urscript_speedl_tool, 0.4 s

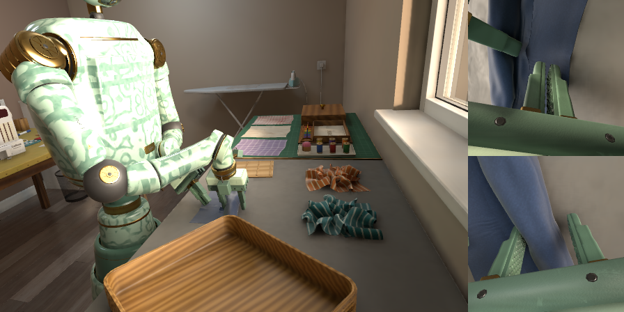R -36 435 814, 12 97 23, 96 -5 -28, 48. L -125 435 856, 59 69 -43, -69 70 19, 4. Base. Camera 454, -3 33 95, 100 8 0

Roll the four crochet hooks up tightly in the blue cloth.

speedl(in_tool([0.000, 0.006, 0.000, 0.00, 0.00, 0.00]), a=5) # right
rq_move(144) # right
speedl(in_tool([0.000, 0.000, 0.000, 0.00, 0.00, 0.00]), a=5) # left
rq_move(238) # left
set_base([0.000, 0.000, 0.000])
